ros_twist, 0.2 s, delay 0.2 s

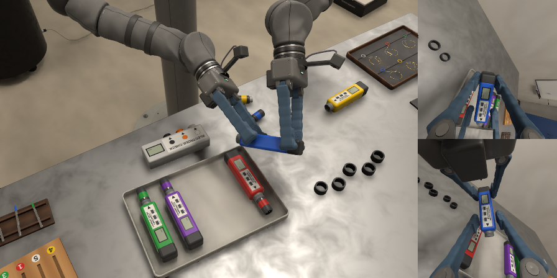R 749 132 936, 88 42 -20, 43 -55 72, 42. L 795 199 960, 83 -8 -55, 43 -55 72, 34. Camera 1248 -18 1566, -62 7 -78, 11 99 0

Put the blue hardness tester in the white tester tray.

right_twist: {linear: {x: 0.000, y: 0.000, z: 0.000}, angular: {x: 0.00, y: 0.00, z: 0.00}}
right_gripper: {position: 0.000}
left_twist: {linear: {x: 0.000, y: 0.000, z: 0.000}, angular: {x: 0.00, y: 0.00, z: 0.00}}
left_gripper: {position: 0.047}
